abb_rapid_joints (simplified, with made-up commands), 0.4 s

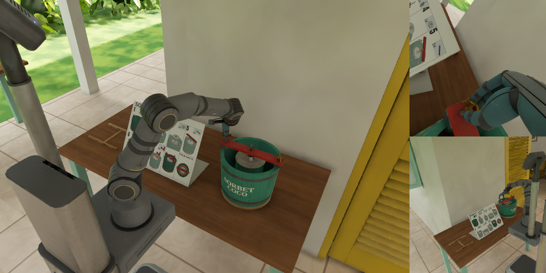R joints 51 23 31 95 26 46 -70, 520 -113 988, 0 0 -100, 86 51 0, 11, tips 12 26 104, 18 49 105, 3 50 106. Torso joints 523. Base. Camera -374 -559 1700, 69 42 -59, 53 -85 1
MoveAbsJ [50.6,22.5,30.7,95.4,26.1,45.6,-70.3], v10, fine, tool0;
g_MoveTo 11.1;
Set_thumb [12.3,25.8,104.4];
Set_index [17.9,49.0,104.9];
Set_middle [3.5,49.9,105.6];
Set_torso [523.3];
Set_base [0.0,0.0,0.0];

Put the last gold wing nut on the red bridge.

MoveAbsJ [50.2,23.1,30.5,96.2,25.7,44.2,-70.5], v20, fine, tool0;
g_MoveTo 0.0;
Set_thumb [12.5,36.3,101.3];
Set_index [17.4,44.0,103.1];
Set_middle [3.7,44.8,103.6];
Set_base [0.1,0.0,0.0];
